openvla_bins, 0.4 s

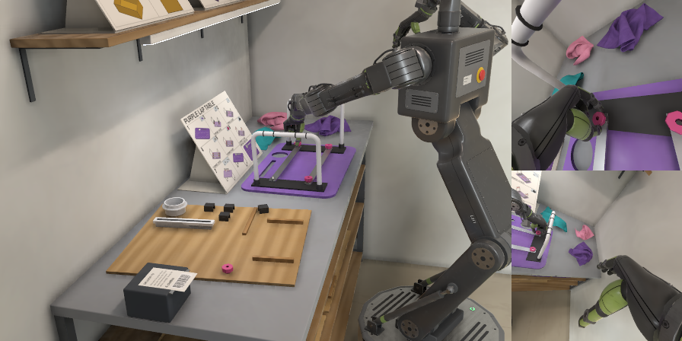R 598 -489 2077, 5 93 36, -69 -22 68, 96, tips 15 -12 123, 21 106 124, 4 106 125, -13 107 122, -28 104 102. L 176 -119 2196, 6 93 36, 20 35 -92, 8, tips 4 -29 124, 25 -61 125, 7 -45 70, -10 -42 62, -21 -41 56. Base. Camera 742, -5 -93 -36

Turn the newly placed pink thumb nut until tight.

128 128 128 128 128 128 255 128 128 128 128 128 128 128 128 128 128 128 128 128 128 128 128 128 128 128 128 128 15 120 139 130 136 118 131 128 128 128 128 128 128 128 128 128 128 128 128
